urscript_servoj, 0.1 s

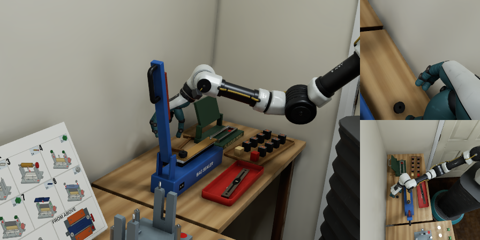R joints 28 25 74 22 -67 0, 572 -433 120, -1 0 -100, 99 -13 -1, 53, tips 15 13 124, 23 81 125, 6 81 125, -10 41 66, -22 39 59. Torso joints 452. Base. Camera 715 1133 748, -11 -93 -34, -99 9 7
servoj([0.4926, 0.4384, 1.2891, 0.3863, -1.1702, 0.0063])
rq_move(115)
set_thumb([0.015, 0.013, 0.124])
set_index([0.023, 0.081, 0.125])
set_middle([0.006, 0.081, 0.125])
set_ring([-0.010, 0.041, 0.066])
set_little([-0.022, 0.039, 0.059])
set_torso([0.452])
set_base([0.000, 0.000, 0.0000])

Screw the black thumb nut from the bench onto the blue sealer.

servoj([0.5531, 0.4683, 1.0738, 0.6212, -1.0662, -0.3894])
set_middle([0.006, 0.080, 0.125])
set_little([-0.021, 0.039, 0.059])
set_base([0.000, 0.000, -0.0003])
